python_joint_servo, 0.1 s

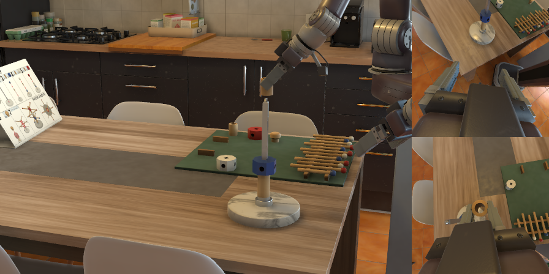R joints -16 3 42 95 115 -40 -69, 496 -202 1093, 45 -48 -75, -70 -71 4, 33. L joints 28 39 34 55 -136 -79 47, 515 260 1041, 8 -74 -67, -100 -9 -1, 94. Torso joints 772. Base. Camera 1432 1230 1445, -44 -85 -29, -89 46 -1
right.servo_j([-0.273, 0.047, 0.725, 1.650, 2.006, -0.701, -1.199])
right.gripper.move(0.033)
left.servo_j([0.493, 0.676, 0.598, 0.961, -2.368, -1.378, 0.823])
left.gripper.move(0.094)
torso.move(0.772)
base.move(0.000, 0.000, 0.000)

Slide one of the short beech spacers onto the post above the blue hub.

right.servo_j([-0.321, 0.075, 0.640, 1.621, 2.020, -0.626, -1.366])
right.gripper.move(0.000)
